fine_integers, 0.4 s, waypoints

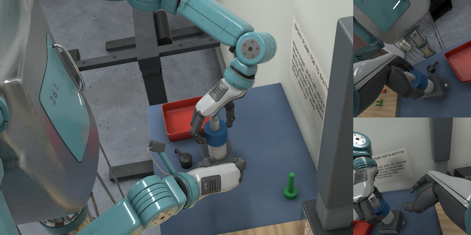R 408 -109 172, 22 79 -57, 97 -26 0, 20, tips 15 22 125, 16 71 125, 6 44 74. L 408 17 133, -1 -1 -100, 94 35 -1, 58, tips 15 -10 124, 21 -83 125, 4 -84 125. Camera 337 -719 955, -1 70 -72, 98 -12 -13
40840,-10889,17206,-18875,-14444,-9861,2032,1511,2195,12454,1554,7103,12503,627,4353,7431,40831,1707,13318,-17850,-25850,227,5803,1486,-1041,12445,2141,-8327,12544,352,-8361,12503

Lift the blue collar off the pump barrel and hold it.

40859,-10810,17247,-18949,-14326,-9899,2050,1526,2147,12443,1508,7126,12529,622,4352,7507,40921,1877,13314,-18056,-25714,64,5820,1410,-981,12441,2136,-8340,12543,353,-8440,12499
